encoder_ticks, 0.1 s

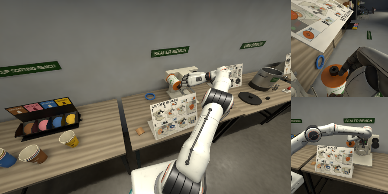R joints 47 56 47 23 111 155, 719 -378 273, 77 10 -63, -12 99 0, 36, tips 21 26 176, 20 106 178, 9 62 105, -14 57 94, -30 55 84. Torso joints 556. Base. Camera 23 137 829, 72 -15 -67, -21 -98 0
2587,2688,2580,2308,3307,3808,36,21,26,176,20,106,178,9,62,105,-14,57,94,-30,55,84,556,0,0,2048

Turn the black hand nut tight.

2576,2637,2657,2328,3267,3809,32,21,26,176,22,98,177,9,62,105,-14,57,93,-30,55,84,556,0,0,2048
